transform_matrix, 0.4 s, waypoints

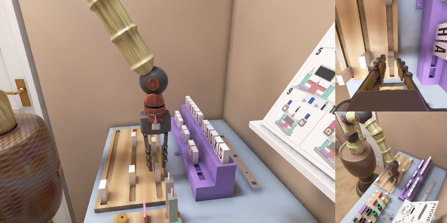R 531 -155 887, -1 0 -100, 98 -18 -1, 31. Base. Camera 395 -714 1303, 28 88 -38, 95 -31 -2
matrix: 0.180 0.984 -0.006 0.531 0.984 -0.180 0.003 -0.155 0.002 -0.006 -1.000 0.887; gripper: 0.031
base: 0.000 0.000 0.000

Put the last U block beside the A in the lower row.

matrix: 0.180 0.984 -0.007 0.532 0.984 -0.180 0.003 -0.155 0.002 -0.007 -1.000 0.863; gripper: 0.012
